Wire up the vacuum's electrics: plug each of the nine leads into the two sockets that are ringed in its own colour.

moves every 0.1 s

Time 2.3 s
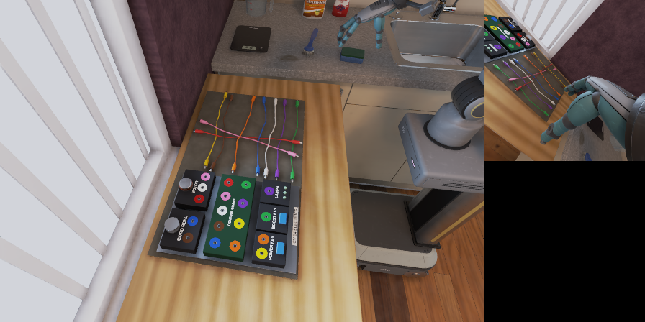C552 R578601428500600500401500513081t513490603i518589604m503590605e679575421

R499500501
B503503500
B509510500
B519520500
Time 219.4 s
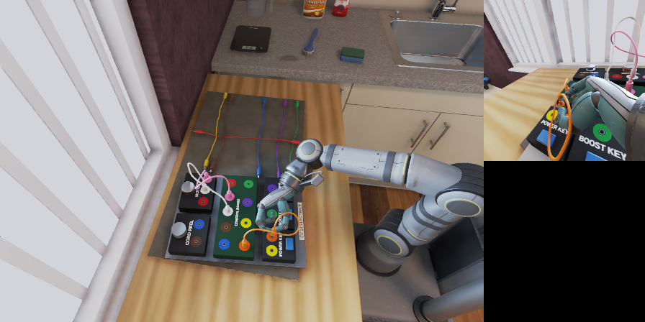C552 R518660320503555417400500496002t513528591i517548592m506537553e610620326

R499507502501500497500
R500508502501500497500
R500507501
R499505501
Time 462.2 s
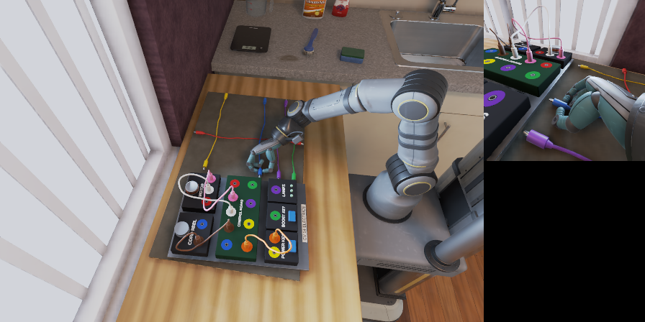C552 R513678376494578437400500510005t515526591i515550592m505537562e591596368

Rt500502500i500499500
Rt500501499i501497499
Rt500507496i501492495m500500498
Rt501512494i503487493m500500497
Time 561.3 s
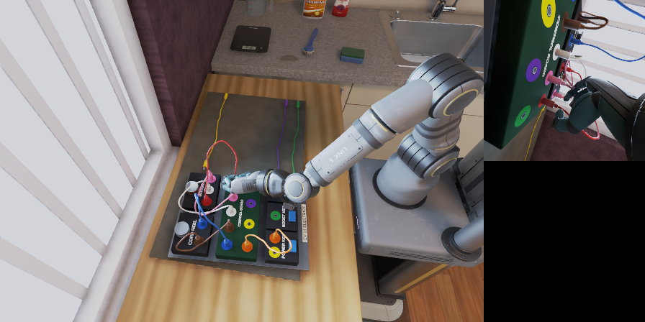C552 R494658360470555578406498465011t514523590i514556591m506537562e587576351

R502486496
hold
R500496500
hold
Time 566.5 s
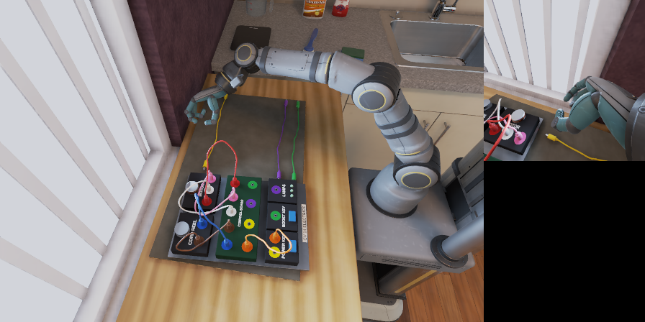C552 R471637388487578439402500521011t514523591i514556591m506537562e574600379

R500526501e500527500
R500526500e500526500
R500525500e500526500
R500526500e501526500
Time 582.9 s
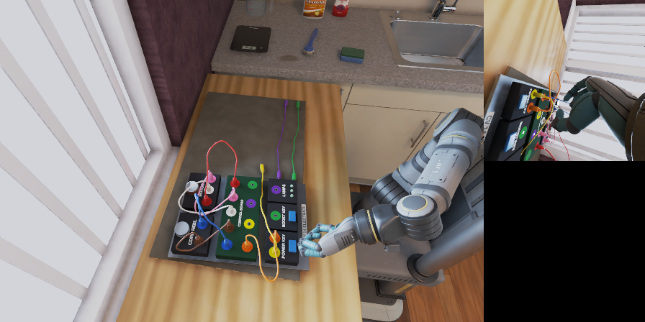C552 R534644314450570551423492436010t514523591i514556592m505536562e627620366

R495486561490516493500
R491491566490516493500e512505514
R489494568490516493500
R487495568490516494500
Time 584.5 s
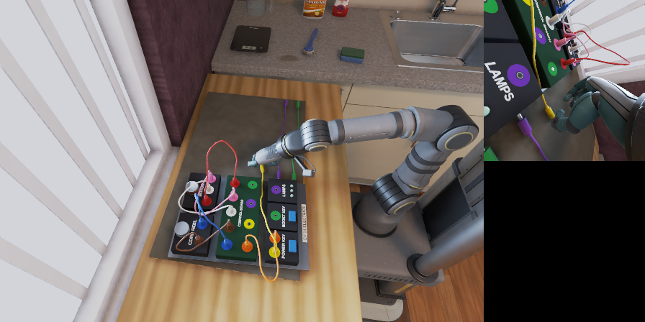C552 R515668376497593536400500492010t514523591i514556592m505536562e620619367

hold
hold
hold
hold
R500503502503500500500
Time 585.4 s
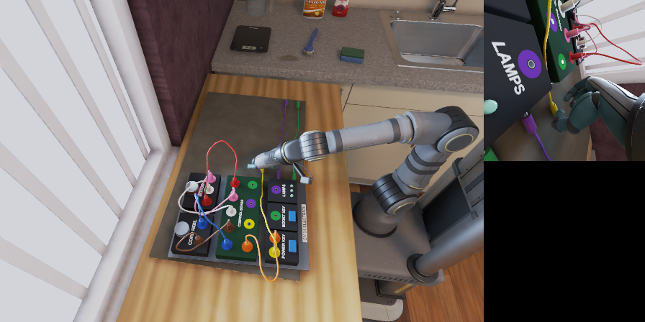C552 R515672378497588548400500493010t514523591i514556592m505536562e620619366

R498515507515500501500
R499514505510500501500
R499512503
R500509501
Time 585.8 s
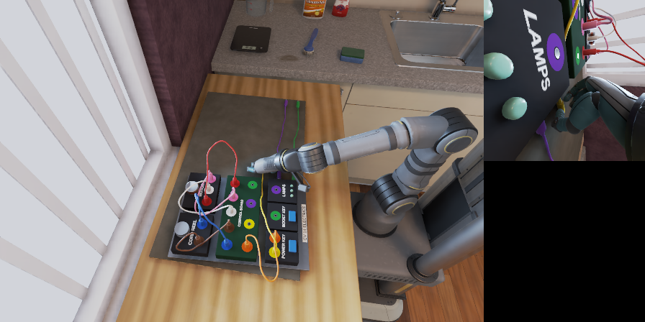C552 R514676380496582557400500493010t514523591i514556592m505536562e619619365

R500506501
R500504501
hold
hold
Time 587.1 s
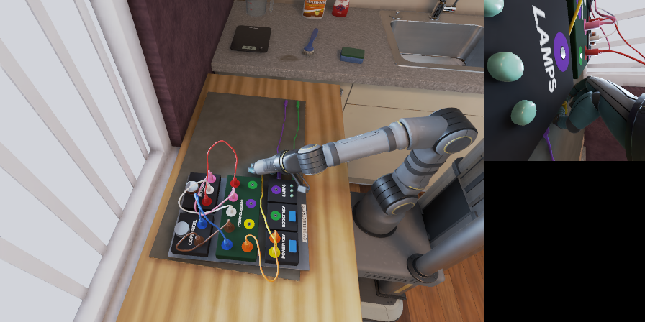C552 R514677380495582557400499493003t515528590i515551592m505536562e618619365

Rt500502500
Rt500498500i501494499
Rt500503498i501495497m500500499
Rt501508495i502491494m500500497
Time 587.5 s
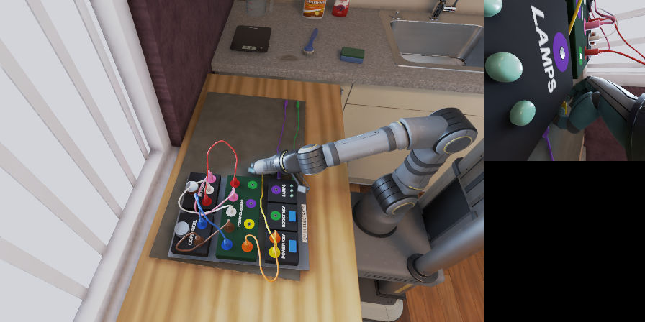C552 R514677380495582557400499493002t515528590i515549592m505536562e618619365

Rt502513493i503488492
R500500500m500500497
R500496500m500500497
R500490500
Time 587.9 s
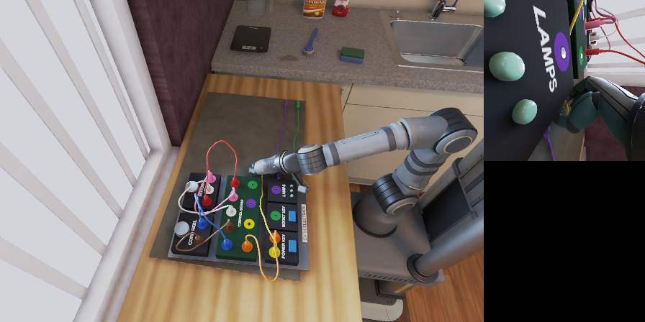C552 R514677380496582557400500493000t515529589i515548591m505536558e618619365

R500484500t501508497i502492496m500500497
R500483500t500504499i501495498
R499484499m500500497
R499489500
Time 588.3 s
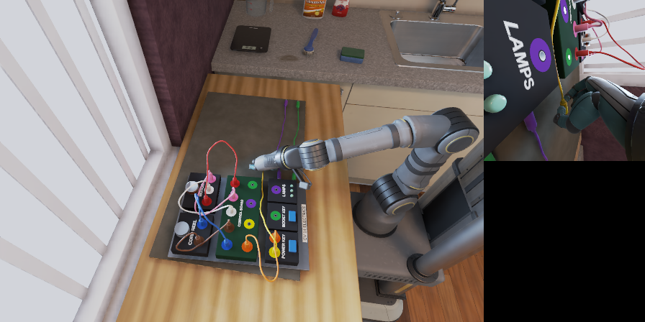C552 R514672380496582557400500493001t515529590i516548592m505536555e619619365

Rm500500498
R500498500
hold
Rm500501499
hold
R499499500
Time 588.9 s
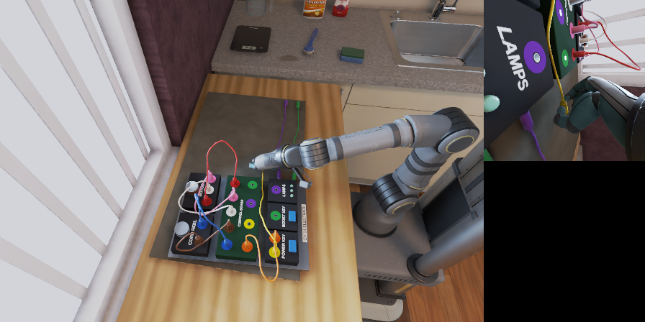C552 R514671379496582557400500493002t515529590i515548592m505537553e619619365

R499494499497502501500
R499489497493504503500
R500481494488506505500
R500476492484508507500
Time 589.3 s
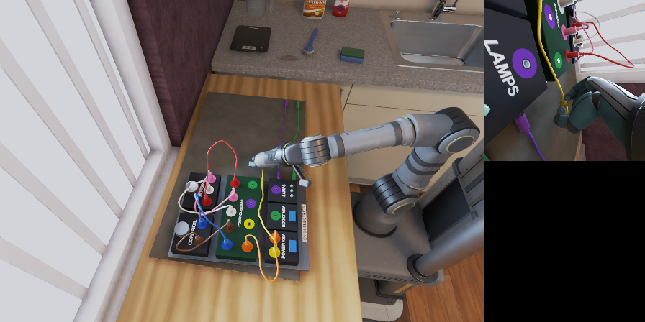C552 R514668378495585552400497496002t515529590i515548592m505537553e620619365

R500473490482509508500
R499472490481510508500
R499473489481510509500
R499475488481510508500
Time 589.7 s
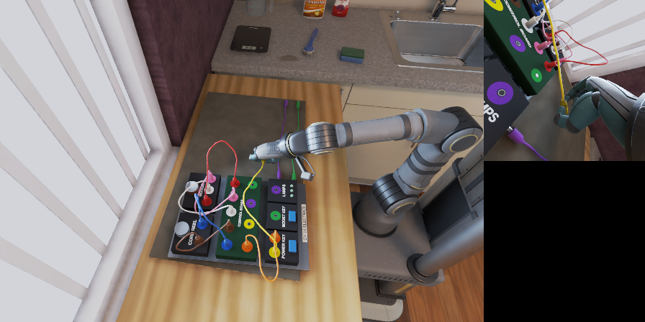C552 R514659374492594534401488509002t515529590i515548592m505537553e622620366

R498477485480510508500
R497478483480510508500
R497480480480510509500
R496482477481510509500
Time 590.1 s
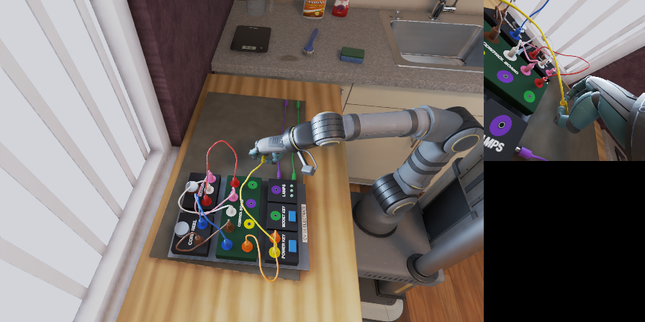C552 R513652368485598514404482523002t515529590i515548592m505537553e623620366

R496485474481510509500
R495487472481510508500
R495489471481509508500
R494489471481509508500
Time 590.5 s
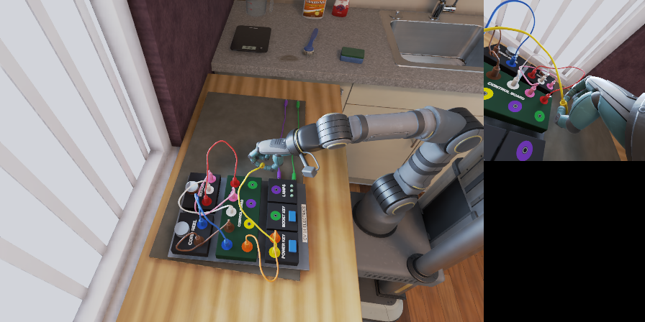C552 R512647358476597495410479538002t515529590i515548592m505537553e624620366

R494490471480510509500
R495490471480510509500e500500501
R495493472480510509500t501506497
R495496473481509508500t501505498i501495498
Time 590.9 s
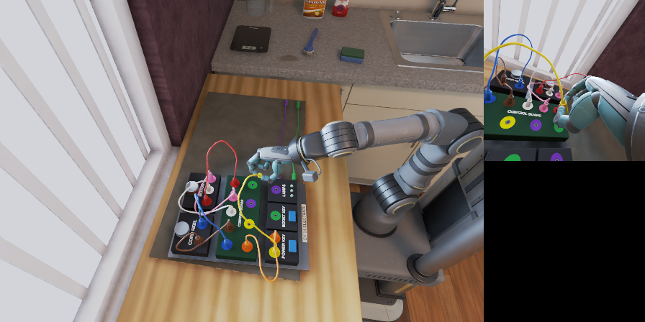C552 R510644349466592480416480551002t515529590i515548592m505537553e624620365

R494502475481510508500
R494507476481510508500
R493514477480510509500
R493520478480510509500
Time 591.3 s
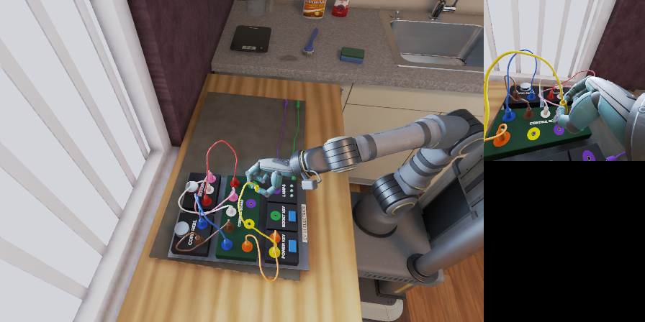C552 R507645339453580464426485565002t515529590i516549592m505537553e625620364

R492526480480510508500
R492531482481510508500
R493531484482509507500
R494529487484508507500
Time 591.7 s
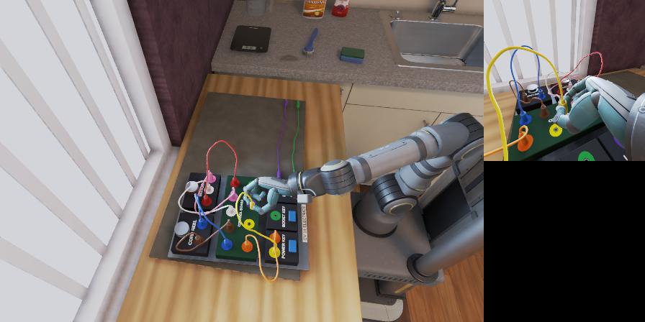C552 R504654332441567454435494575002t515529590i516549592m505537553e624620361

R495522490488506505500
R496516493491504504500
R498509496
hold
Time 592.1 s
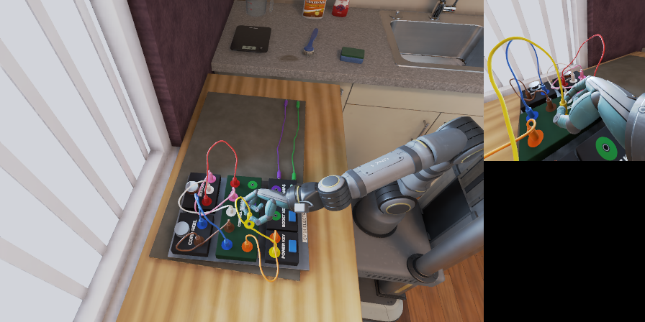C552 R503660329435558451439499579002t515529590i516549592m505537553e623620358

hold
hold
hold
R499503501501500499500
R499506500502500499500
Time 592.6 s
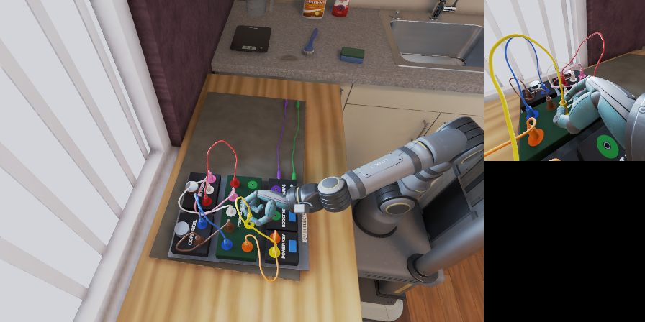C552 R503661329435558451439500579002t515529590i516549592m505537553e623620358

R498508500503500498500
R499509500504500498500
R499507501
R499506501
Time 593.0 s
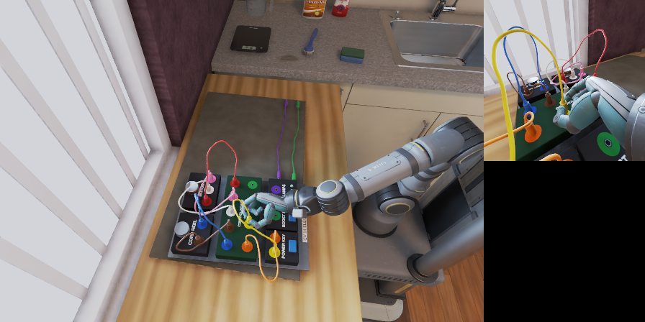C552 R503663329436561453439498579002t515529590i516549592m505537553e621620358

R500504501
R500504500
R500503500
R499503500
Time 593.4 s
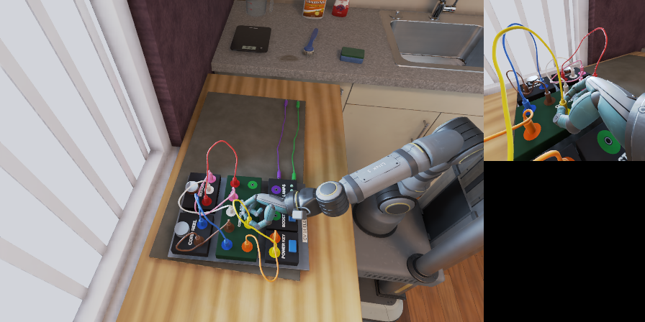C552 R503664329436561453439498579002t515529590i516549592m505537553e621619358

Rt501506497i501494496
Rt501507497i501492496
Rt501509496i502491495
Rt501510496i502490495
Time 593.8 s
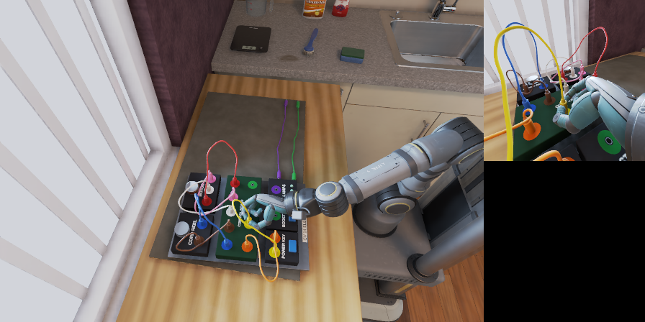C552 R503665329436561453439497579001t516529589i517548591m505537553e621619358

Rt501511495i502489494
R500501501i500489493
Rt501511494
hold
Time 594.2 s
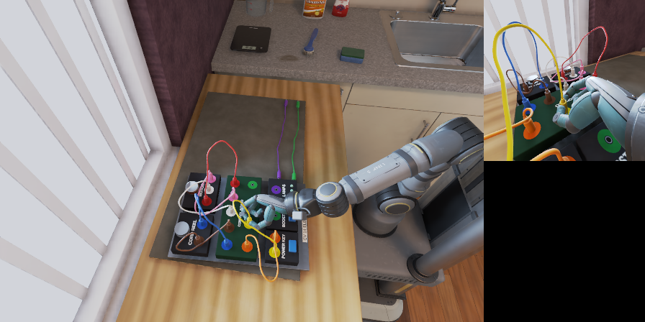C552 R503665329436561453439498579000t516529589i518548591m505537553e621619358

hold
hold
Rm499499504
Rm499500506
hold
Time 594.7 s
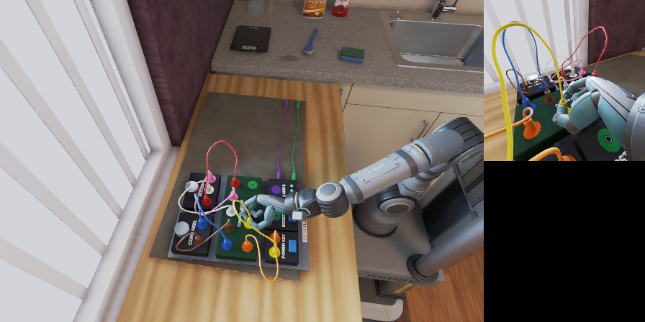C552 R503665329436561453439498579000t516529589i519548591m505537557e621619358

Rm500500506
hold
Rm500499504
Rm500499503
hold
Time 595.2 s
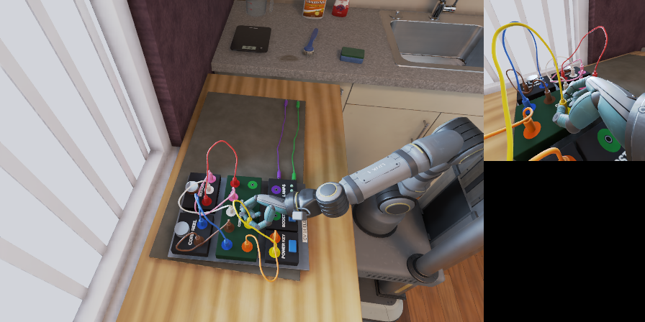C552 R503665329436561453439498579000t516529589i519548591m505536564e621619358

hold
Rm500498503
hold
Rm500498503
Rm500499503
Rm500499503
Rm500499503
Rm500499503
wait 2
Rm500499503
Rm500499503
Rm500499503
Rm500499503
Rm500500503
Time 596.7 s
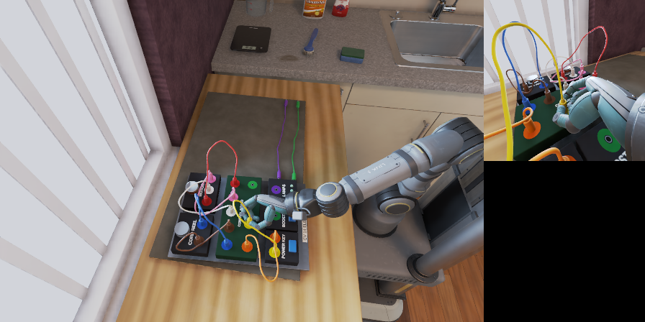C552 R503665329436561453439498579000t516529589i519548591m505530576e621619358

Rm500500504
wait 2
Rm500501504
hold
Rm500501505
Rm500502505
Rm500503506
Rm500504506
Rm499504508
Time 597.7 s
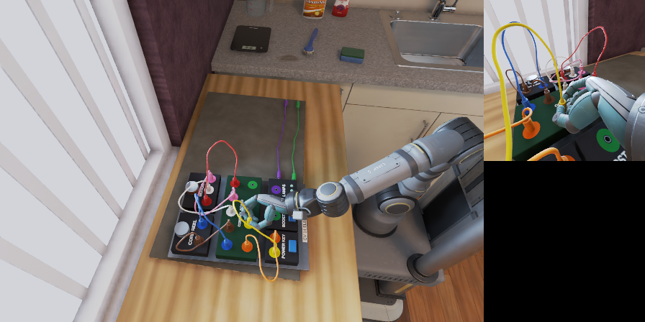C552 R503665329436561453439498579000t517529590i519548591m505530580e621619358

Rm499504508
Rm499503507
Rm500502506
hold
Rm501501505
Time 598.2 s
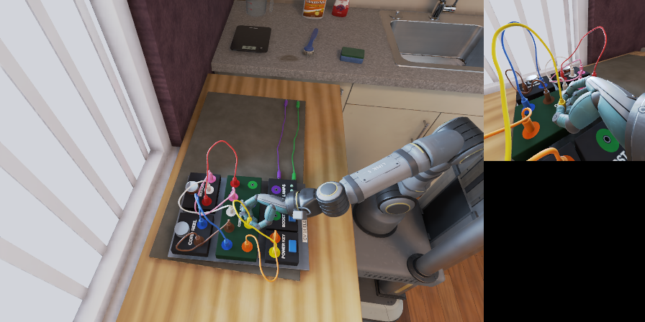C552 R503665329436561453439498579000t517529590i519548592m504531584e621619358

hold
hold
R497500500
hold
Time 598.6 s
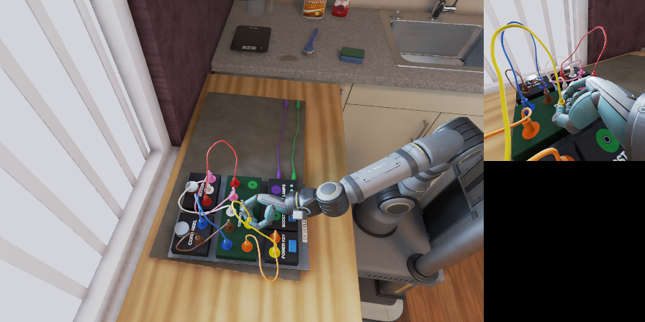C552 R503665329436561453439498579000t517529590i519548592m505530585e621619358

R497502500
R498503500
R498505499
R498506499
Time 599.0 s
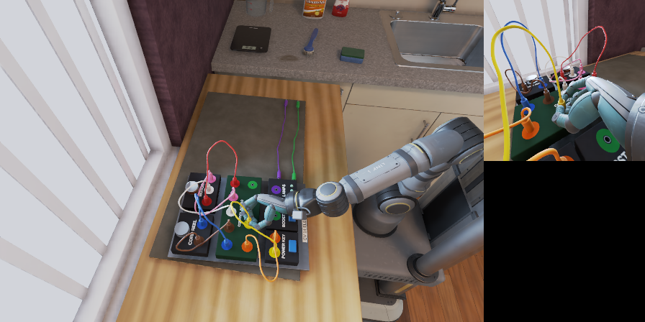C552 R503665329436561453439498579000t517529590i519548592m505530585e621619358

R498506499
R498507499
R498507498
R498507498
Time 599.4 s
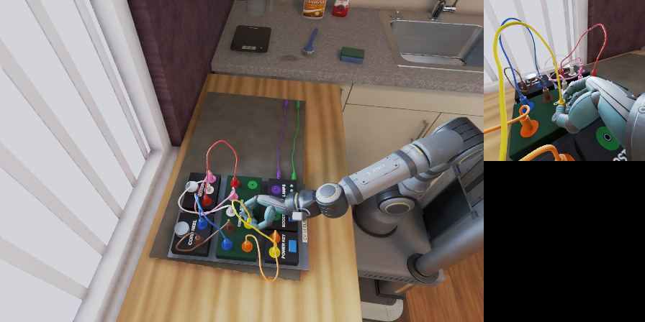C552 R503667329436561453439498579000t517529590i519548591m505530585e621619358

R498507498
R498508498
hold
R498508499
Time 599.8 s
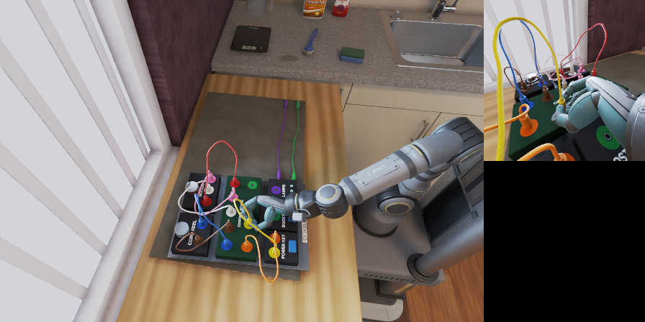C552 R503667329436561453439497579000t518529590i519548591m505529585e620619357

hold
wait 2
R499504500t499506497i499494497m500501502
R499501500t499500500i500499500m500501500
R500500501t500499500i500501500
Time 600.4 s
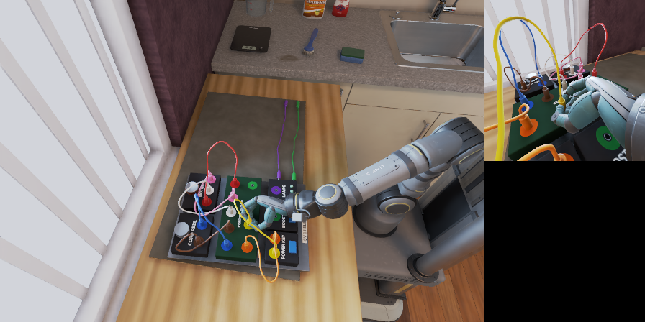C552 R503667329436561453439497579000t518528590i519548591m505529584e620619357

Rt500498500i500502500
R502497502t500498500i500502500m500500501
R505493505t499497500i500503499m500500499
R509487507t498495501i499506500m500502488
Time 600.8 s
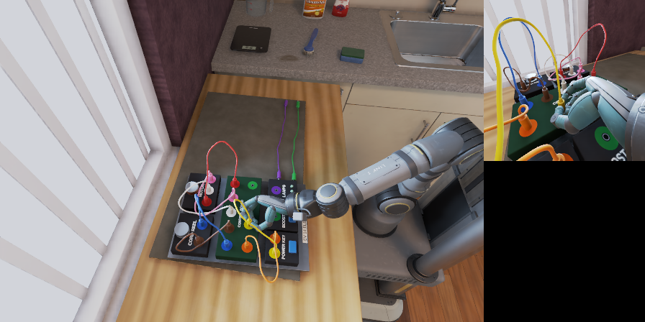C552 R504666329436561453439498579002t518526590i519551592m505530584e622620358

R511484509t497497501i497505500m500503486
R510484509m500504487
R508488508t498500500i497501500m500504492
R505492505m500504493
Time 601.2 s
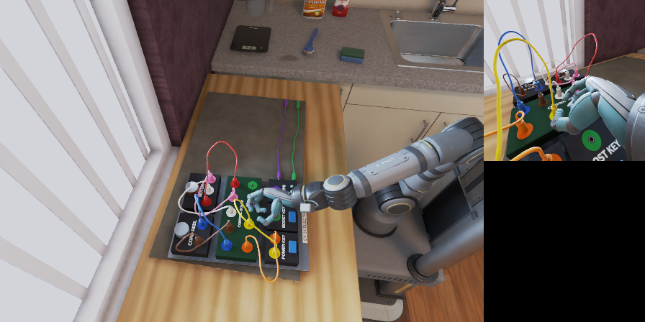C552 R507661332436561453439498579009t515523591i516555592m505533568e627620359

Ri498500500
Rm500502496
hold
hold
R498500501
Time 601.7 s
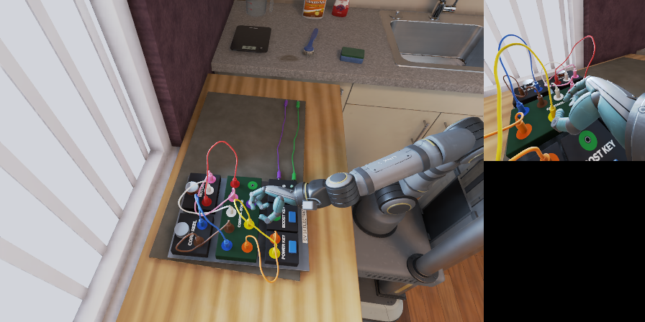C552 R508660332436561453439498579010t515523590i514555592m505537562e628621359

R497500501 B498500500
R495500502 B496500500
R493500502 B493500500
R490500502 B492500500
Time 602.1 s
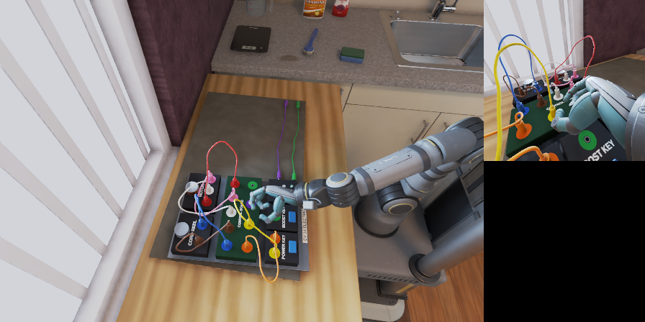C552 R508661332436561453439498579010t515523590i514555592m505537562e629620359

R487500502 B490500500
R485500503 B488500500
R484500503 B486500500
R482499503 B485500500
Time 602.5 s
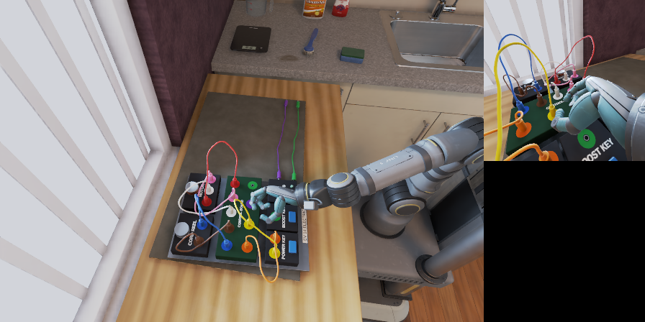C552 R509661332436561453439498579010t515523590i514555592m505537562e629620358

R480499503 B485500501
R479500503 B484500501
R479500504 B484500500
R480500504 B484500500
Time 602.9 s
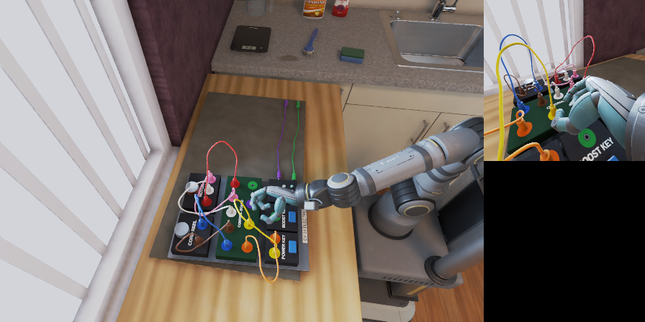C552 R509661332436561453439498579010t515523590i514555592m505537562e629619357

R479500504 B484500500
R480500503 B485500500
R481499503 B486500500
R482500503 B487500500
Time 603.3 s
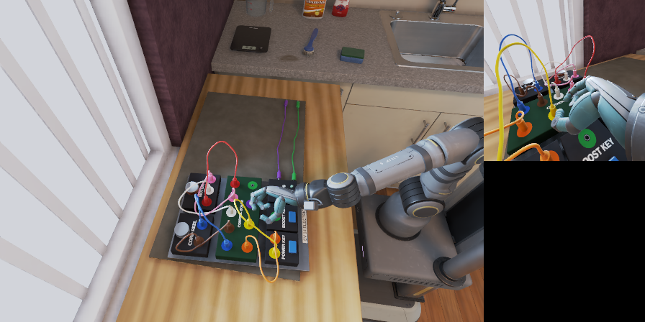C552 R509661332437561453439498579010t515523590i514555592m505537562e629619357

R484500503 B488500500
R487500503 B490500500
R489499502 B492500501
R491500502 B494500501
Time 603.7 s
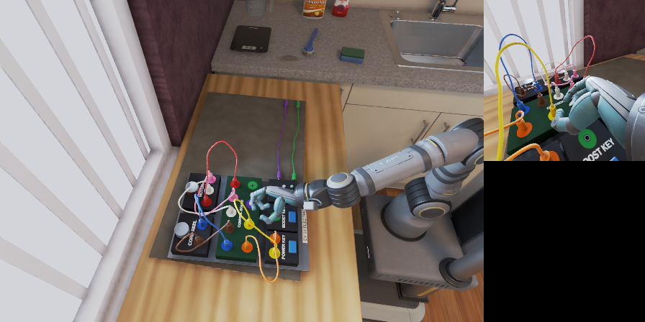C552 R508661332437561453439498579010t515523590i514555592m505537562e629619357

R493499501 B496500500
R496500501
hold
R499500501
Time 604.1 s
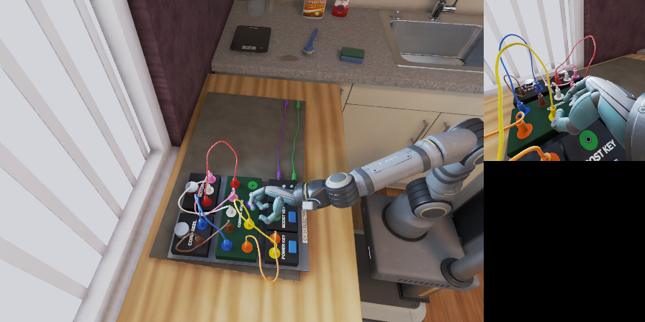C552 R508661332436561453439498579010t515523590i514555592m505537562e629620357

hold
hold
R502494506501496499500
R504487511502492498500
R507480518503487497500
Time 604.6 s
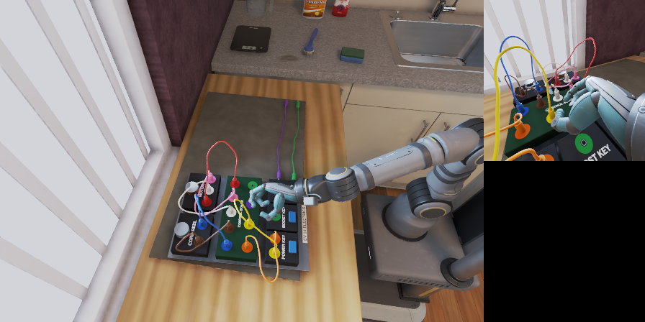C552 R508659333439562451436498577010t515523590i514555592m505537562e630619357

R508476522504484498500
R510478529504483498500
R512484537504482498500
R514492544504481497500
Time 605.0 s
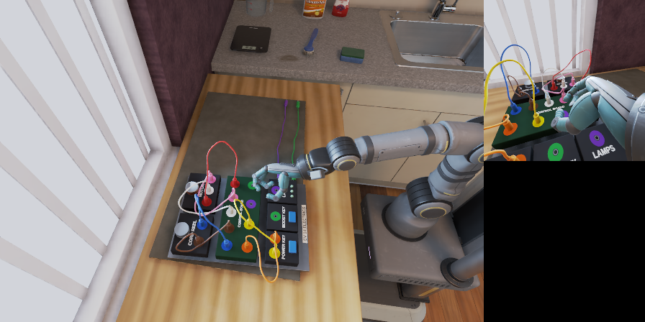C552 R513653344452567443422497563010t515523590i514555592m505537562e635619358

R517497551504480497500
R519501556505478498500
R520504559505477498500
R520508558505477498500
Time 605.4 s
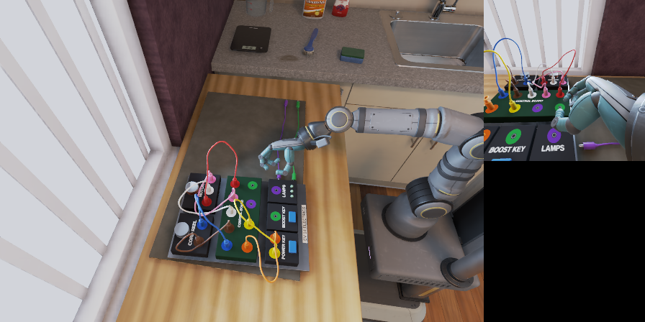C552 R520654362469572438410498543010t515523590i514555592m505537562e635619361

R518518552505477498500
R515529543505477497500
R511538531505479497500
R508541521505482497500
